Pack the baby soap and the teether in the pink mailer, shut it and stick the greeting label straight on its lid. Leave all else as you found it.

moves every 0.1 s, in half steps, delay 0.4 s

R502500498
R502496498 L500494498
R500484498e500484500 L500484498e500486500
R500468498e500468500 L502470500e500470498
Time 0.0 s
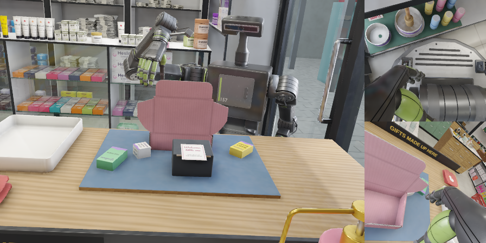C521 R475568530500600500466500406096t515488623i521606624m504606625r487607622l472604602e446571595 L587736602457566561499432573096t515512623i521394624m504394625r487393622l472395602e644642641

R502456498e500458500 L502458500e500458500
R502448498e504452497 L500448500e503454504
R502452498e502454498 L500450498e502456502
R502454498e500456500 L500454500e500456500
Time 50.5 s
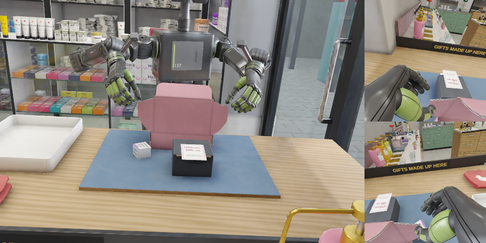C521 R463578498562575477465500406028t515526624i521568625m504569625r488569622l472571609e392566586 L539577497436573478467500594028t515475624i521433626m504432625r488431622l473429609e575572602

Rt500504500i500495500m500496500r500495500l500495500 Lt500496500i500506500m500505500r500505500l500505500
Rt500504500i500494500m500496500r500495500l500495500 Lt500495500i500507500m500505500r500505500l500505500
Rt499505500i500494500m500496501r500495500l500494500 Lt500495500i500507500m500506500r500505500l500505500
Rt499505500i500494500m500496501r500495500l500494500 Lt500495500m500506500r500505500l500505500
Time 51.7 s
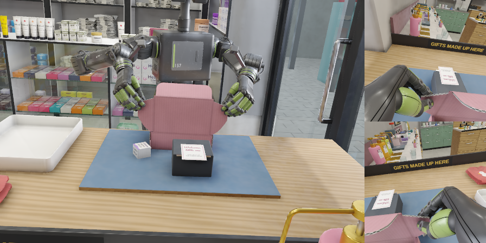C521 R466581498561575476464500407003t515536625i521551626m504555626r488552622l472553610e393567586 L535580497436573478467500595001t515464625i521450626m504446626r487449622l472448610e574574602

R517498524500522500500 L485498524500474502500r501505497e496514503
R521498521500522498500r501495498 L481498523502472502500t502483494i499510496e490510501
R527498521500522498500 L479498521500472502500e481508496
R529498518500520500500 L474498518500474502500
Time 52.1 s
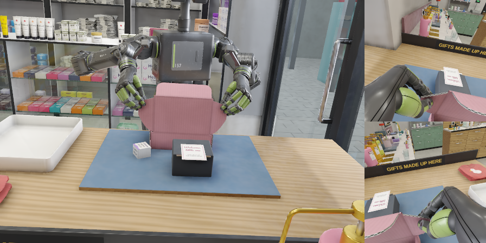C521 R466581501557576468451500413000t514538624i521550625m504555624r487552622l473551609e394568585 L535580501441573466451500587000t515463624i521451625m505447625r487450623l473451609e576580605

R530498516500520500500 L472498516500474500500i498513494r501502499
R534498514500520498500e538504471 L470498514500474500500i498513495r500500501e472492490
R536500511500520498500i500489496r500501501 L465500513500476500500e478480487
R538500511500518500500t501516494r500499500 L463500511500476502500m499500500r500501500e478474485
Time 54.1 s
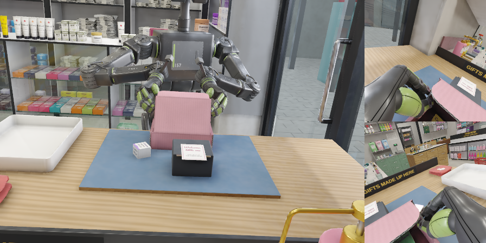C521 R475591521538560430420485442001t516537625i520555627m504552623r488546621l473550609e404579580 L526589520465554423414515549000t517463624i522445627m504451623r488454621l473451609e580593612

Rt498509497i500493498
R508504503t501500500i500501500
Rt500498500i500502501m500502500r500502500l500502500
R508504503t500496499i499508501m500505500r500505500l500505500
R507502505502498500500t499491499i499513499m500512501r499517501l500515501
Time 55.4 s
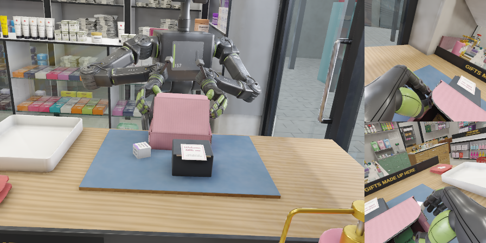C521 R476592525540561431421485441060t515510624i520588623m504582625r487582622l472580610e403580582 L526590520464554424415515550000t516463624i522446627m504451623r488454621l473451609e581593613

R461466481515476518500i500499500
R464462473515474520500
R472456473513474520500
R484446486513474518500
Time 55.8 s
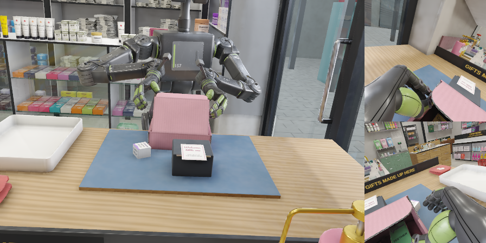C521 R471589530541565436426483435061t515509624i521585625m504584625r488585622l473587609e394573586 L526590520464554424415515551000t516463624i522447627m504451623r488454621l473451609e581593613

R500440500512476517500
R519444508510478515500
R540452509510478513500
R559464500510476515500
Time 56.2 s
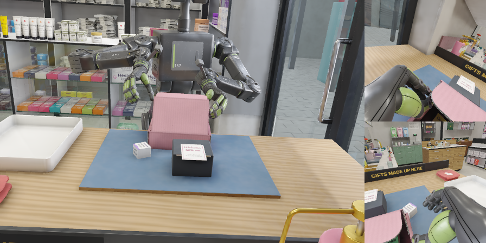C521 R464583525542576450440481422060t515509624i521584625m504584625r488585622l472587609e388565591 L526590520464554424415515551000t516463624i522447627m504451623r488454621l473451609e581593613

R569472491510474517500e559490442
R575480484512472517500e563488443
R576484480512472517500e568486447
R578488478512472517500
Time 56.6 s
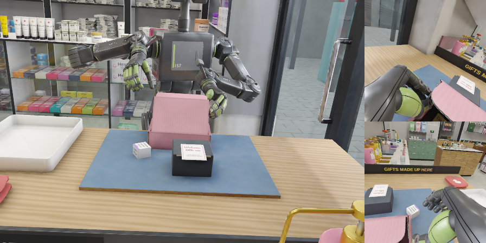C521 R468572526540584464457483412060t515509624i521584625m504584625r488585622l472587609e390561588 L526590520464554424415515551000t516464624i522447626m504451623r488454621l473451609e581593613

R578490478510470517500
R574492478510472515500
R566498479510476513500
R541518490505486507500
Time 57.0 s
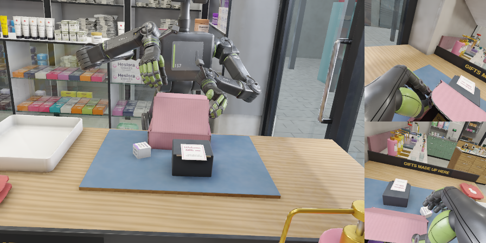C521 R485567523534592482480488403060t515509624i521584625m504584625r488585622l472587609e408558573 L526590520464554424415515551000t516464624i522447626m504451623r488454621l473451609e581593613

R514540502
R499544508500500500500 Lt500483494i498515494
R499532506
R501516504
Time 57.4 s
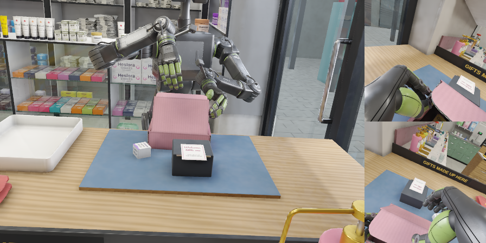C521 R498567519527596494499494400060t515509624i521584625m504584625r488585622l472587609e419556567 L526590520464554424415515551000t516464624i522447626m504451623r488454621l473451609e581593613

hold
hold
hold
L501502504t499492497i498508497
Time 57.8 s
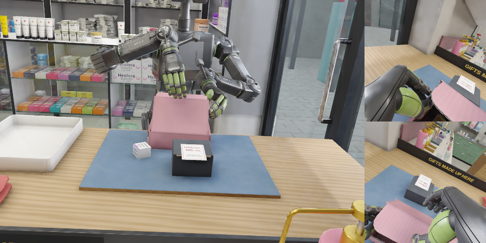C521 R500576519526596496501495400060t515509624i521584625m504584625r488585622l472587609e419560568 L526590520464554424415515551000t516464624i523447627m504451623r488454621l473451609e581593613

Lt499500500i500501500
L501502506t500502500i500498500m500498500r500498500l500498500
R503498504 L501502508t500504500i500496500m500495500r500495500l500495500
L502500516t499509500i500487499m500488501r499483501l500489500
R503500504t500501500 L503496526i500489498m500489502r500484501l499487500
R499508504 L503492536t499502500i499492499m500491502r500489500l500491500e515502508
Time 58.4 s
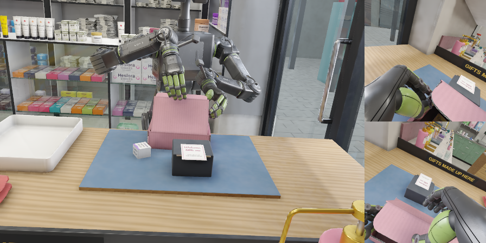C521 R500576519526596496501495400060t515509624i521584625m504584625r488585622l472587609e419560568 L526591521464554424415514551003t517465625i523445627m504450623r488454621l473450609e581593613

R497518506498502500500 L506490544i499499500r500495500l500493500e519502510
R495522507498504500500 L525486539i499502500l500496500e530502516
R495524507500504500500 L546482530i499502500e541498523
R497526504500504500500t499499500 L566474511e552486523
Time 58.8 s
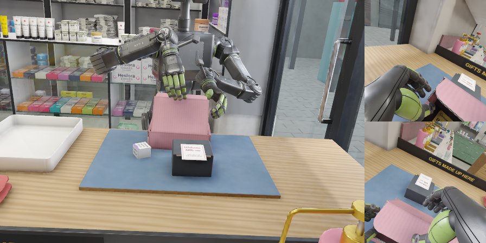C521 R500576519526596496501495400060t515509624i521584625m504584625r488585622l472587609e419560568 L526591524463555425415514551021t516473625i523434625m504439625r487438622l472439609e582594614

R498526502 L572470496e551480521
R500526498 L563470492e543480517
R499526496 L548478494
R499526494 L526488497
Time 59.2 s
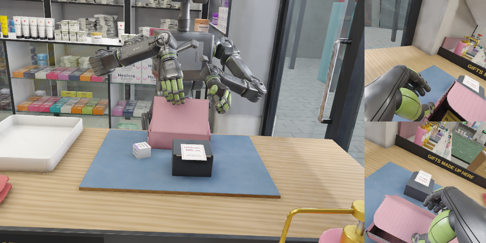C521 R498582520526596495499495400059t516510624i521584625m504584625r488585622l472587609e417563569 L534587531464555425415514551020t515471625i521435626m504436625r487435621l473434609e591593619

R499524494t498501500
R499524492
R498524488
R498524488502500502500t498503500e502504500
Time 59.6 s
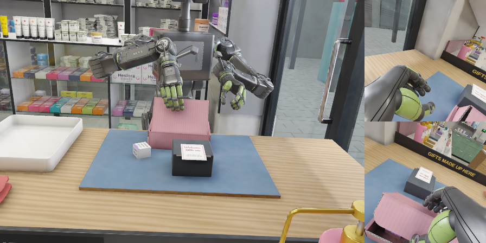C521 R498587519526596495498495400061t516508624i521584625m504584625r488585622l472587609e416566570 L545583530463555425415514552020t515471625i521435626m504436625r487435621l473434609e598590622

R501522490e500502500
R501516494t500506500i500498500m500498500l500494500 L500498502
Rt500510500i500496500m500497500
Rt501510500
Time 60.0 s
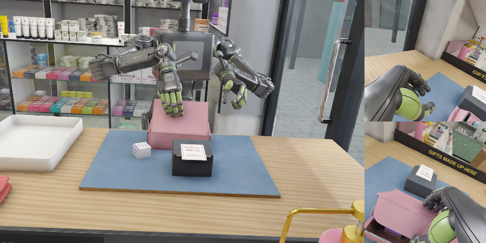C521 R498592517526596495498496400064t515506624i521584625m504585625r488585622l472587609e416567570 L545583530463555425415514551020t515471625i521435626m504436625r487435621l473434609e598590622

Rr500499500
Rt500507500
hold
R500504502t500506500r500499500
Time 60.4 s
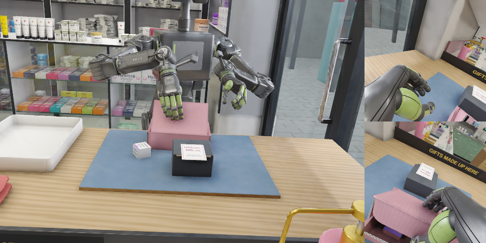C521 R498594516526597495499495400061t515508624i521581625m504585625r488585622l472581609e416567570 L545583530463555425415514551020t515471625i521435626m504436625r487435621l473434609e598590622

R501506504496502499500m500497500
R499508508488502500500
R500508512484500500500t501506500
R500506512482500500500t501508500i500497500m499495500l500498500
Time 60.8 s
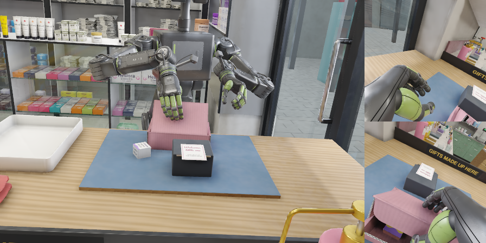C521 R498594516525597495499495400060t515508624i521581625m504585625r488585622l472581609e416567570 L545583530463555425415514551020t515471625i521435626m504436625r487435621l473434609e598590622

R500508512482500500500m499494500r500498500
R500512512486500502500t500507500i500497500
R502516512492500501500i500497500m500494499l500499500
R502520512
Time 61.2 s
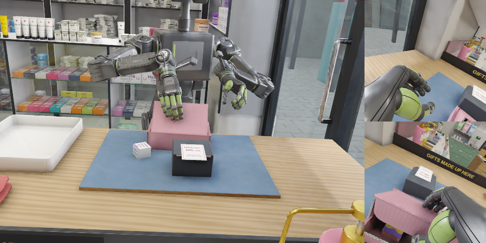C521 R498595517526595484498484401057t516510624i521581625m504585625r488585622l472580609e414569571 L545583530463555425415514551020t515471625i521435626m504436625r487435621l473434609e598590622

R502524512502500500500
R501524510508500499500
R501520506
hold
